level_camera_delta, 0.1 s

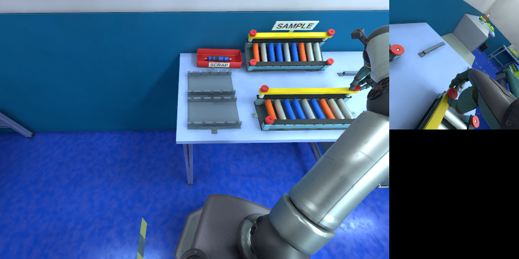R 635 482 501, -1 100 1, 98 1 18, 21, tips 14 30 124, 25 65 125, 6 67 125, -10 42 56, -22 42 51. Base. Camera 573, 0 85 53, 100 0 0

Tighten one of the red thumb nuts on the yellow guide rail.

R501500499499553499485t504521493i497489497m500489496r499501499l501499500 B500500500
